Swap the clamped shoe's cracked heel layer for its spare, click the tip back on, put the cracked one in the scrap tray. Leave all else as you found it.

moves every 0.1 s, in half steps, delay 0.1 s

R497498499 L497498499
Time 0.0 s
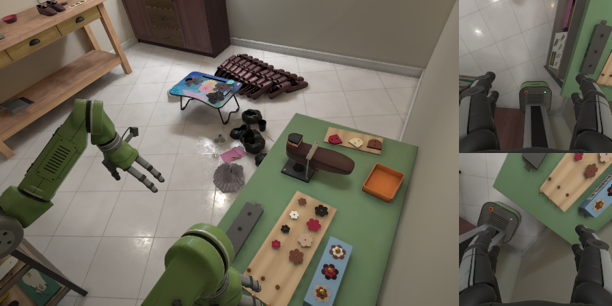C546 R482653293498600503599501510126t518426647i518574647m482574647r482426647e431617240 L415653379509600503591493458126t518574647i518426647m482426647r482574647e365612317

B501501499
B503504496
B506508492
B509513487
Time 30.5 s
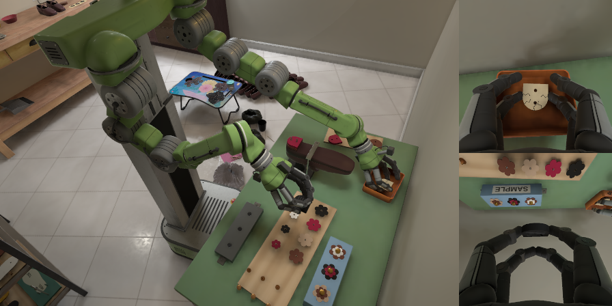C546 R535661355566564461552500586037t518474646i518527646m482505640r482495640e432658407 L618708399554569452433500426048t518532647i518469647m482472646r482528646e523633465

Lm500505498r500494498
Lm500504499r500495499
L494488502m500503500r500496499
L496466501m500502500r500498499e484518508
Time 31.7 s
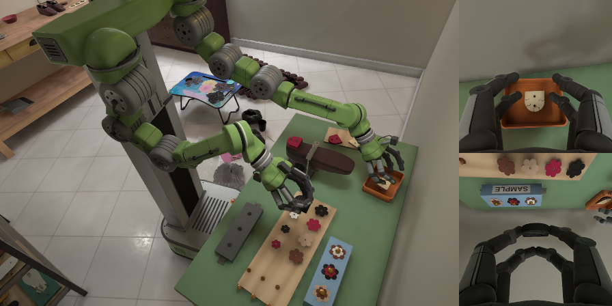C546 R535661355566564461552500586037t518474646i518527646m482505640r482495640e431658407 L617696399553569452433500426053t518535647i518465647m482468647r482532646e518638468

hold
Lr500501500
Lt500502501i500498501m500497501r500503501
Lt500512503i500488503m500488503r500512503
Lt500525503i500475503m500475503r500525503
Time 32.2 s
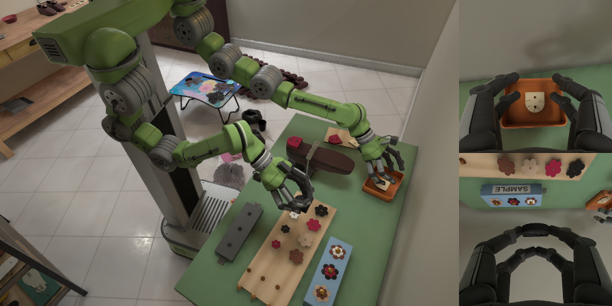C546 R535661355566564461552500586037t518474646i518527646m482505640r482495640e431658407 L617696399553569452433500426054t518535647i518465647m482465647r482535647e518638468

Lt500530501i500467500m500467500r500532500
Lt500527497i500472497m500472497r500528497
Lt500515497
Rt500529489i501460481 Lt500508498
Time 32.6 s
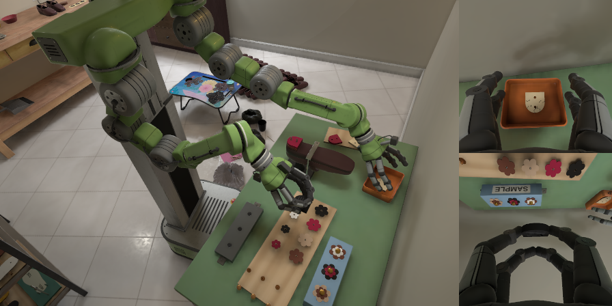C546 R535661355566564461552500586037t518474646i518527646m482505640r482495640e431658407 L617696399553569452433500426118t518567649i518433649m482433649r482567649e518638468

Rm500486492r500514492 Lt500503499
Rm500487492r500513492 Lt500501500
Rm500486492r500514492 L497496514503502501500t500491500i500505500m500505500r500495500
Rm500487492r500513492 L494490535506506504500t500487500i500511500m500511500r500489500
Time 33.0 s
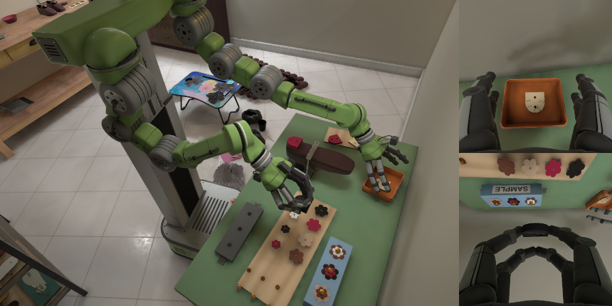C546 R535661355566564461552500586037t519474647i518527646m482505640r482495640e431658407 L617696399553569452433500426126t518575647i518426647m482426647r482574647e518638468

Rm500486492r500514492 L491484559507510508500i500511500m500511500r500489500
L490480579511514511500t500492499i500510499m500510499r500490499
L489478592513516512500t500494499i500510499m500510499r500489499
L490476594515516511500t500495500i500511500m500510500r500489500
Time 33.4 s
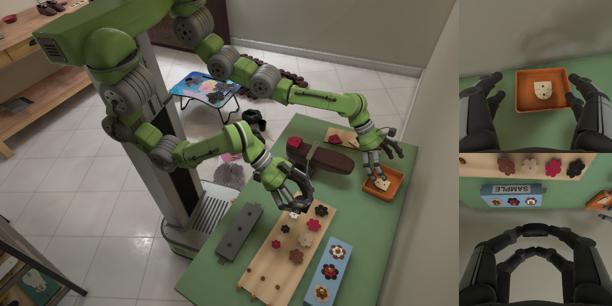C546 R535661355566564461552500586037t519474647i518527646m482505640r482495640e431658407 L616694409547574452429500430106t518561647i518439647m482439647r482561647e517641474

L488478595514516514500t500495500i500512500m500511500r500488500
L490476594514516514500t500494500i500512498m500512498r500487497
L489478586513516512500t500492500i500512494m500511495r500488493
L490482573513514510500t500492500i500512489m500512489r500490491
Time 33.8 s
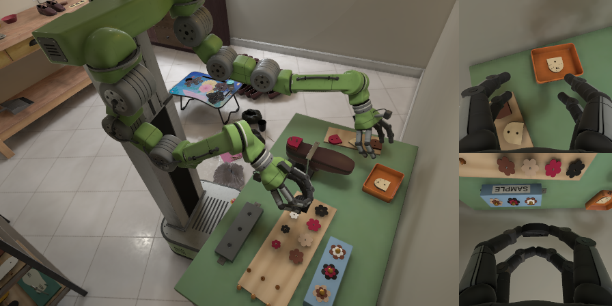C546 R535661355566564461552500586037t519474647i518527646m482505640r482495640e431658407 L613690428535582455421500438085t518554647i518453646m482452646r482547646e518639482

L494490550514526499500t500492498i500505493m500506493
L496494523522554479500t500491495i500503495m500504494r500497495
L498496505527578464500t500491491i500501497
L497498499530592456500t500495494i500501498m500501498
